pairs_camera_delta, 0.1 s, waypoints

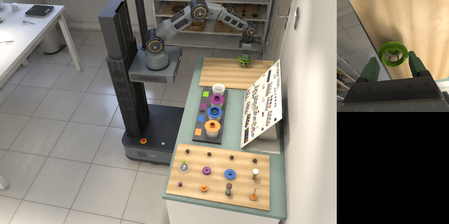R 491 -364 1892, 8 68 73, -29 72 -64, 71. Base. Camera 1268, -8 -68 -73

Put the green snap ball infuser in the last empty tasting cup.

position x=+0 y=+9 z=+8 | base forward=+0 left=+0 turn_left=+0.0
